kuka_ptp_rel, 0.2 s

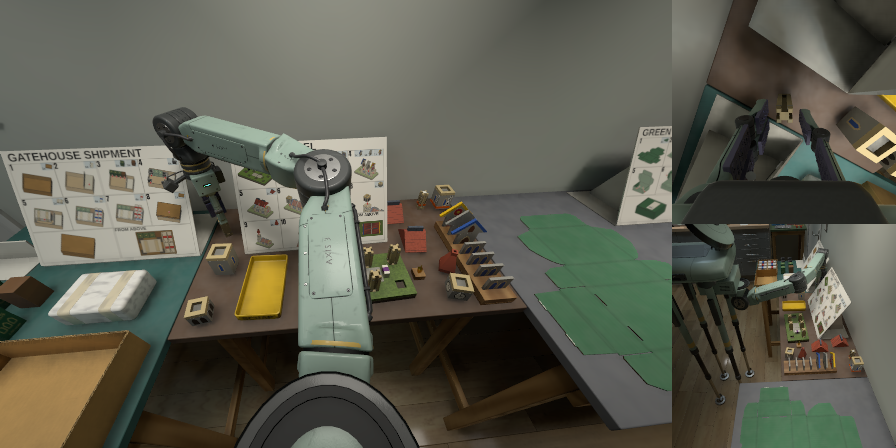R joints 9 106 -90 71 -75 95 -59, 766 287 924, 0 0 -100, -85 -53 0, 39. Torso joints 610. Base. Head -5 43. Camera 239 -7 1346, 73 -6 -68, -9 -100 0

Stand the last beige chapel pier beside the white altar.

PTP_REL {A1 0.22, A2 -0.92, A3 -0.58, A4 0.85, A5 -0.66, A6 -1.04, A7 0.40}
